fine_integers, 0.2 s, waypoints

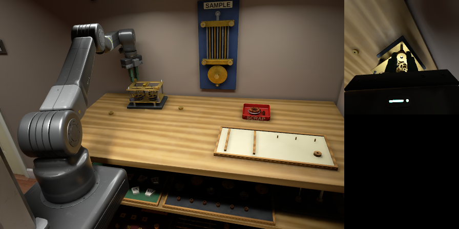R 817 115 125, 0 0 -100, 89 -46 0, 22. Base. Camera -381 -472 592, 84 27 -47, 27 -96 -8
81684,11504,12502,-26833,-16318,-7,2196,0,0,0

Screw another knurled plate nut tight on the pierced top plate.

81683,11410,12407,-26966,-16115,11,0,-3,-3,-1
